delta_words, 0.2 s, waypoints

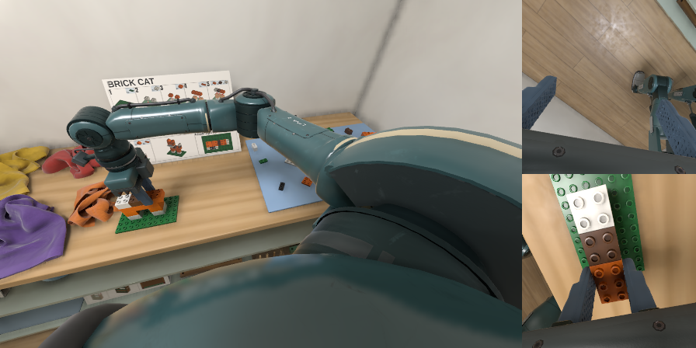R -305 381 286, 0 100 1, -23 -1 97, 31. L -550 238 -185, 0 100 0, 72 0 69, 110. Base. Head -44 46. Camera 464, 0 72 69, 100 0 0

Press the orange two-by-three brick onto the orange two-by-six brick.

R down 1 open 15 L right 0 B500500500 E501500
